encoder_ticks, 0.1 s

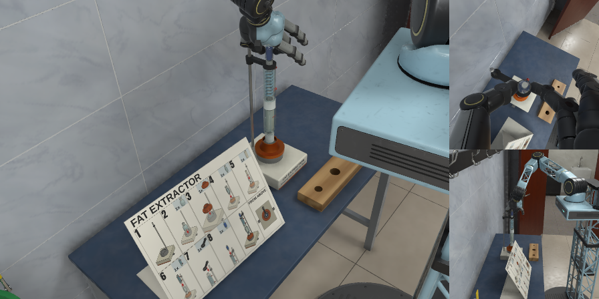R joints 66 72 71 137 68 -94 54, 531 -210 454, 16 -57 -80, -95 -31 3, 18, tips 0 -22 175, 30 94 176, 0 19 178, -30 95 176. Torso joints 835. Camera -6 755 1033, 46 -61 -65, -83 -55 -7
2797,2863,2859,3609,2821,976,2664,18,0,-22,175,30,94,176,0,19,178,-30,95,176,835

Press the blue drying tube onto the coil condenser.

2798,2863,2859,3609,2821,976,2664,21,0,-25,174,30,94,176,0,22,177,-30,95,176,835
